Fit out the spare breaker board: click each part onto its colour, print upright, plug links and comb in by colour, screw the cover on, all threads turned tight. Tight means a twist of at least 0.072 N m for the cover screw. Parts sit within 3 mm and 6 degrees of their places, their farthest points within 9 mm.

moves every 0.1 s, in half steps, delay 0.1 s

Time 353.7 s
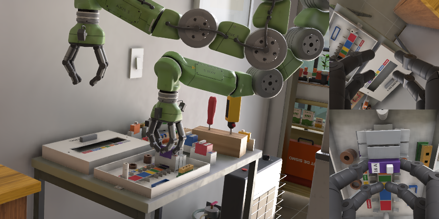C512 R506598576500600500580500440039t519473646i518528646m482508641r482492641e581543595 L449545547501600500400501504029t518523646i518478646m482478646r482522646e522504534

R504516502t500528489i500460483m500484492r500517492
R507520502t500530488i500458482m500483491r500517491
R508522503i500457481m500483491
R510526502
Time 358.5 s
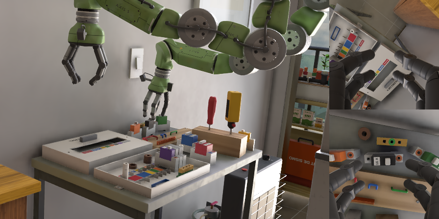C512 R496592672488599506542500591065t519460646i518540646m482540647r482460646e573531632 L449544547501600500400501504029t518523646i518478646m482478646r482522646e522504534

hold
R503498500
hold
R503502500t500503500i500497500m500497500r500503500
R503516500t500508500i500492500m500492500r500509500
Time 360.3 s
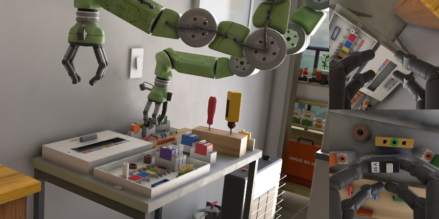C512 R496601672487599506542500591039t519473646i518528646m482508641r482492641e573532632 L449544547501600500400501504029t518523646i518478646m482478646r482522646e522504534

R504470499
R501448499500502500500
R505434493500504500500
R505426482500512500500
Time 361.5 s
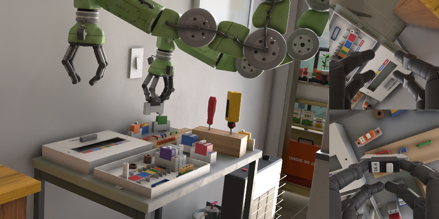C512 R498572641492599509585503553039t519473646i518528646m482508641r482492641e575532616 L449544547501600500400501504029t518523646i518478646m482478646r482522646e522504534

R493476393499536501500
R491478393500534503500
R491478393500532503500
R492476395500532503500
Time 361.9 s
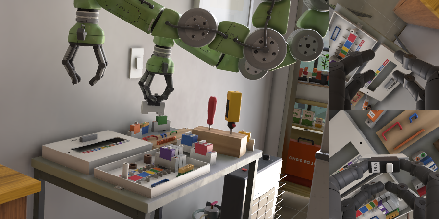C512 R496567618492599511596504528039t519473646i518528646m482508641r482492641e573530607 L449544547501600500400501504029t518523646i518478646m482478646r482522646e522504534

R492478395500534503500
R492478395501536504500
R496484396500538503500
R505494394500544500500
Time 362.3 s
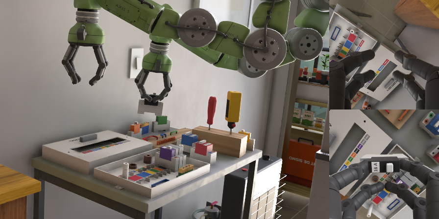C512 R494563595493599514600506503039t519473646i518528646m482508641r482492641e569527597 L449544547501600500400501504029t518523646i518478646m482478646r482522646e522504534

R513506397501552499500
R529528415499560496500
R540550440496562493500
R539566463495552494500
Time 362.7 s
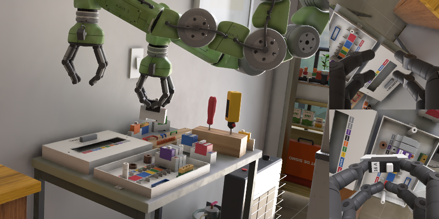C512 R497567576502599515593504463039t519473646i518528646m482508641r482492641e568527588 L449544547501600500400501504029t518523646i518478646m482478646r482522646e522504534

R531572478496538496500
R520572490497522497500
R512568495499512499500
R506564497
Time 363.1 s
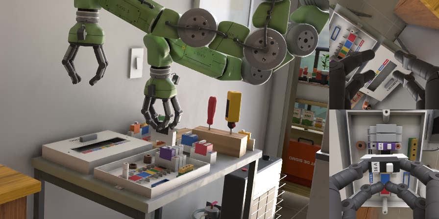C512 R503582571509599512581500442039t519473646i518528646m482508641r482492641e570534588 L449544547501600500400501504029t518523646i518478646m482478646r482522646e522504534

R504558499
R504546502
R504534502500500503500
R504518502
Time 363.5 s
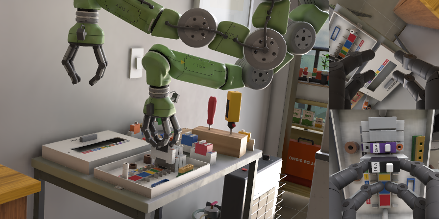C512 R503594571509599512580500441039t519473646i518528646m482508641r482492641e571536588 L449544547501600500400501504029t518523646i518478646m482478646r482522646e522504534

hold
hold
Re494482500
Re494480500
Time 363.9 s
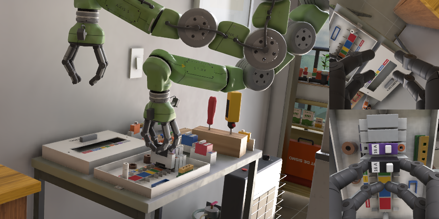C512 R503595571508599512580501441039t519473646i518528646m482508641r482492641e571537589 L449544547501600500400501504029t518523646i518478646m482478646r482522646e522504534

Re494480500
Re494480500
R503498500
hold
R504500504
R507502507497500500500
hold
R505500503
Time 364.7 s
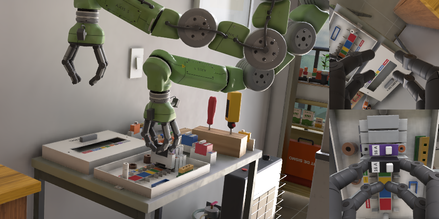C512 R503596572508599511580500441039t519473646i518528646m482508641r482492641e572537589 L449544547501600500400501504029t518523646i518478646m482478646r482522646e522504534

R504502502
R503504500
R503504500
R503506500
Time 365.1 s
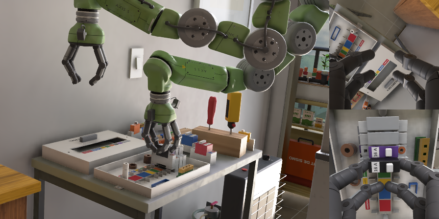C512 R503597572508599511580500441039t519473646i518528646m482508641r482492641e572537589 L449544547501600500400501504029t518523646i518478646m482478646r482522646e522504534

R503508500
R503506500
R504504502
hold
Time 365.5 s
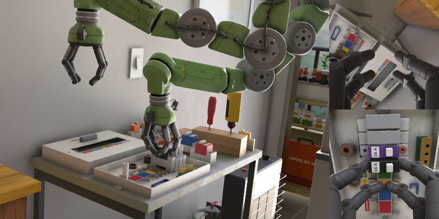C512 R503598572508599511580500441039t519473646i518528646m482508641r482492641e572537589 L449544547501600500400501504029t518523646i518478646m482478646r482522646e522504534

hold
hold
R503506500t499523492i500469489m500490495r500510496
R503512500t499528488i500461484m500483491r500517491
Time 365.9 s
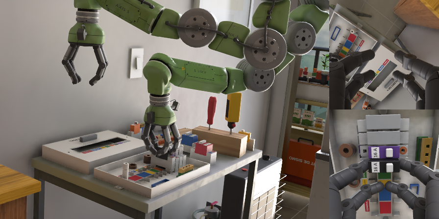C512 R503599572508599511580500441039t519473646i518528646m482507641r482493641e572537589 L449544547501600500400501504029t518523646i518478646m482478646r482522646e522504534

R506516500t500529488i500460483m500484491
R507520502t500530488i500458482m500483491r500517491
R508522503
R508524503
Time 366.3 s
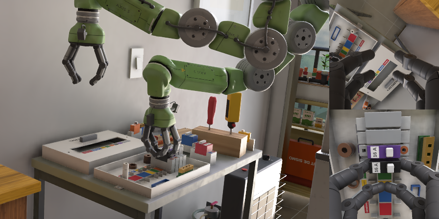C512 R503600572508599511580500441038t519474646i518528646m482505640r482495640e571537589 L449544547501600500400501504029t518523646i518478646m482478646r482522646e522504534

R511526503
R513530502
R511530503
R511530503
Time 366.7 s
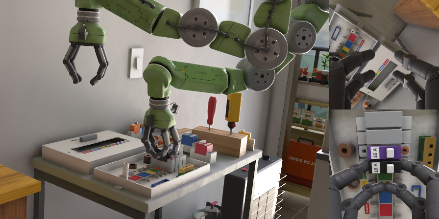C512 R503601572508599512580501441038t519474646i518528645m482505640r482495640e571537589 L450544547500600500400500504029t518523646i518478646m482478646r482522646e521504534

hold
hold
R510518502t500515496i500477494m500491496r500509496
R507506502t500499500i500499500m500499500r500501500
R506500500i500501500m500501500r500499500
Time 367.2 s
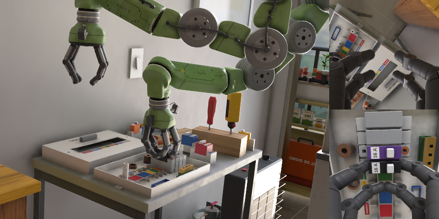C512 R503601572508599512580500441039t519474646i518528646m482506641r482494641e571537589 L449544547501600500400501504029t518523646i518478646m482478646r482522646e521504534

R504496502t500499500i500501500m500501500r500499500
Rt500499500i500501500m500502500r500498500
Rt500498500i500501500m500502500r500498500
Rt500491500i500508500m500516503r500484503
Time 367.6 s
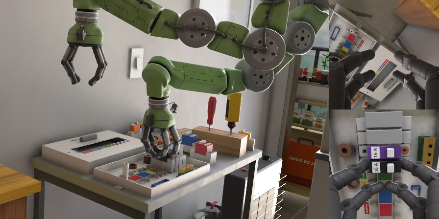C512 R503600572509599511580500441044t519471646i518531646m482508641r482492641e572538589 L449544547501600500400501504029t518523646i518478646m482478646r482522646e522504534

Rt500486500i500511500m500525504r500475504
R503498500t500491500i500508500m500524504r500476504
Rt500497501i500503501m500517503r500483503
Rt500503501i500498501
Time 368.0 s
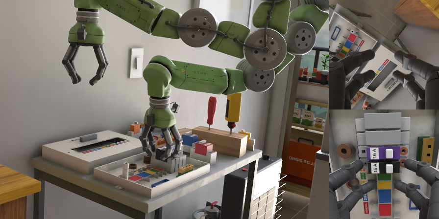C512 R504600572508599511580500441064t519460646i518540646m482530645r482470645e572538589 L449544547501600500400501504029t518523646i518478646m482478646r482522646e522504534

R503498500m500504501r500496501
Rm500502500r500498500
hold
R503496500t500498500i500502500m500504500r500496500 L504498499
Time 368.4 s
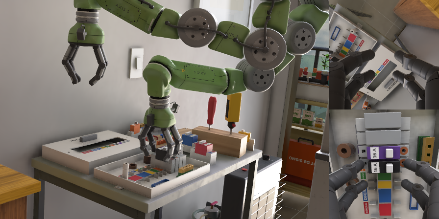C512 R504600572508599511580500441059t519463647i518538647m482536647r482464646e572538589 L449544547501600500400501504029t518523646i518478646m482478646r482522646e522504534

R503484500t500497500i500503500m500504500r500496500 L504498486500496500500
R503468503500498500500r500496500 L503498468500492500500
R499454514500490500500 L505498442500486500500
R497448530500480500500e497496505 L506498422500480500500e502512472
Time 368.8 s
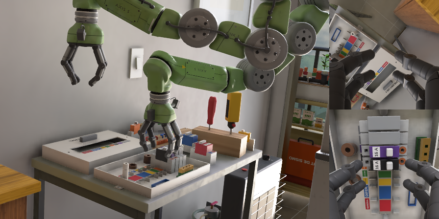C512 R503594573508599511582500443064t519460647i518540647m482540647r482460646e572537590 L449544540501600500400501498029t518523646i518478646m482478646r482522646e522504531

R490456555500466500500 L507498408500476500500
R484472576500452500500 L507500400499476501500
R481488592500442500500 L506498396499474501500
R480498601501436499500 L506498398500474500500
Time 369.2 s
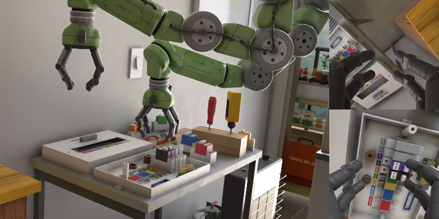C512 R499588588504599512596500473064t519460647i518540647m482540647r482460646e572538596 L450544519500600500402500480029t518523646i518478646m482478646r482522646e523506524

R477502604503432500500 L505498407500476500500
R477502604501432501500 L505498418497480500500
R479502602501434501500 L505498439497484500500
R479502602501434501500 L504498462499490501500
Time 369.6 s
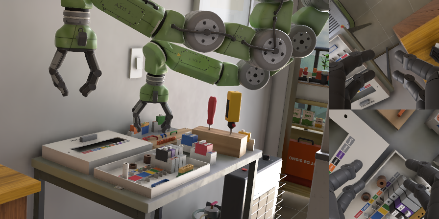C512 R494588610497599513598500522064t519460647i518540647m482540647r482460646e572538604 L450544501501600500406501465029t518523646i518478646m482478646r482522646e522505517

R480504604500432500500 L504498483
R478504605500432500500 L506498495500498500500
R479504602501434501500
R479502599501436501500 L503498500
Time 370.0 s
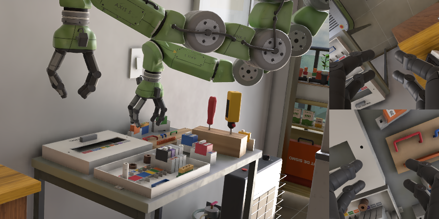C512 R488590632492599510575500566064t519460647i518540647m482540647r482460646e570536614 L450544499500600501407500463029t518523646i518478646m482478646r482522646e522505516

R481502590500442503500
R484504578500450503500
R490510555501464501500
R495510531501478501500
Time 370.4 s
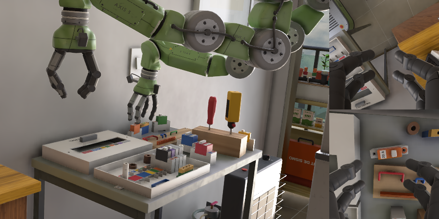C512 R484591648488599506547500588064t519460647i518540647m482540647r482460646e566531622 L450544499500600501407501463029t518523646i518478646m482478646r482522646e522505516

R501506513
hold
R503498500500500500500
hold
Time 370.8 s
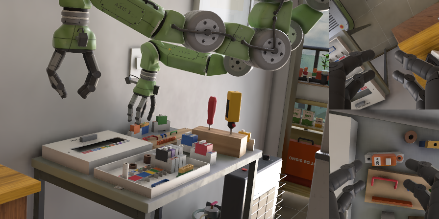C512 R484592650488599506543500590064t519460647i518540647m482540647r482460646e566531623 L450544499500600501407501463029t518523646i518478646m482478646r482522646e522505516

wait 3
L504498502
hold
hold
L504496502
hold
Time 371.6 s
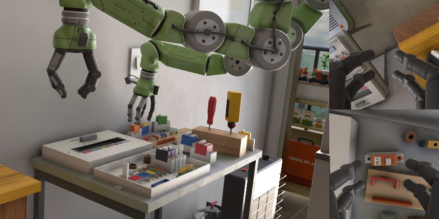C512 R484592650488599506543500590064t519460647i518540647m482540647r482460646e566531623 L450544499500600501407501463029t518523646i518478646m482478646r482522646e522505516

hold
R503516500t500506500i500494500m500494500r500506500
R504532502t500511500i500489500m500489500r500511500
R506538500t500512500i500488500m500488500r500512500
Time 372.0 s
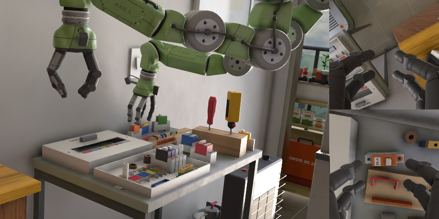C512 R484595650488599506543500590060t519462647i518538647m482538647r482462646e565531624 L450544499500600501407501463029t518523646i518478646m482478646r482522646e522505516

R503534500t500513500i500488500m500488500r500512500
R503522500t500503499i500497499m500497499r500503499
R503512500t500506498i500491498m500492498r500507498
R506508500t500510496i500483495m500487496r500513496
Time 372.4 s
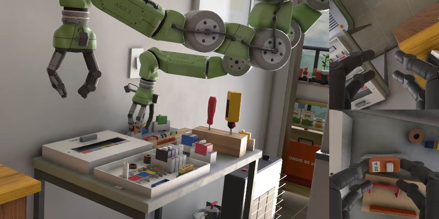C512 R483601650488599506543500590042t519472647i518530647m482527646r482473646e565531624 L450544499500600501407501463029t518523646i518478646m482478646r482522646e522505516

Rt500514496i500479494m500483495r500517495
hold
Rt500516495i500477493m500491497r500509497
Rt500516496i500478494r500504499
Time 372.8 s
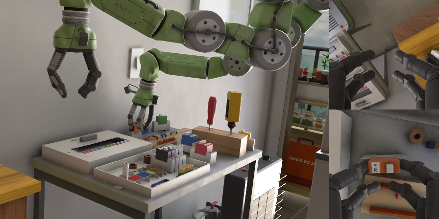C512 R483601650487599506543500590040t519473646i518528646m482511641r482489641e565531624 L450544499500600501407501463029t518523646i518478646m482478646r482522646e522505516

Rm500498500
hold
hold
R506484500
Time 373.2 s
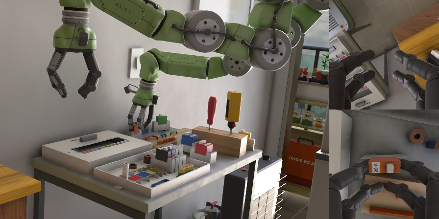C512 R483601650487599506543500590039t519473646i518529646m482508641r482491641e565531624 L450544499500600501407501463029t518523646i518478646m482478646r482522646e522505516

R506466500
R501446501
R501436499 L504498499
R500428494500502500500
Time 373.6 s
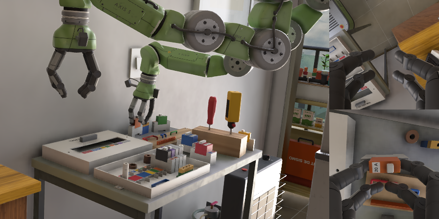C512 R484592650487599506543500590039t519474647i518529646m482508641r482491641e566531623 L450544499500600500407501463029t518523646i518478646m482478646r482522646e522505516

R498428489503508500500
R489440464504524499500
R480460435503542497500
R477482411503558497500
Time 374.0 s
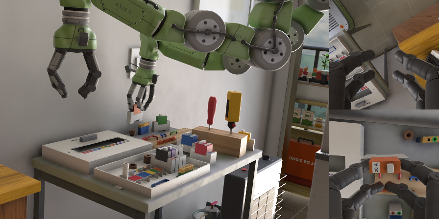C512 R481580643489599510558498581039t519474647i518529646m482508641r482491641e563528619 L450544499500600500407500463029t518523646i518478646m482478646r482522646e522505516

R481500394503566497500
R490502386500568500500
R498492387498570504500
R508486389497570505500
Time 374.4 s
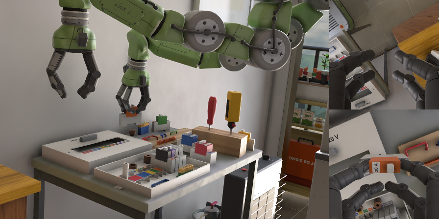C512 R478580619496599514590498544039t519474647i518529646m482508641r482491641e558525608 L450544499500600501407501463029t518523646i518478646m482478646r482522646e522505516

R511482389497568505500
R511480389498566507500
R512480387498566507500
R519482389500566506500
